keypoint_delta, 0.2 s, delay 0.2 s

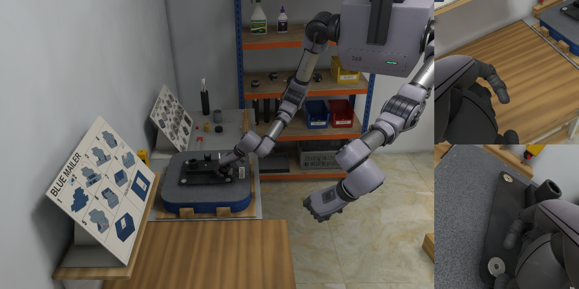R -27 1033 1392, 0 100 0, -95 0 31, 19, tips 16 23 108, 23 70 110, 5 43 74, -11 40 66, -27 38 59. L 263 803 875, 13 94 30, 99 -10 -11, 20, tips 16 -22 108, 23 -71 110, 5 -43 74, -11 -40 66, -27 -38 60. Base. Camera 1143, -4 52 85, 100 7 0

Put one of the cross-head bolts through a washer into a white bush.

R506439477501500504508501495t500499500i500500500m500500500r500500500l500500500 L500500500505499499496500500t500500500i500501500m500500500r500500499l500501499 B500500500
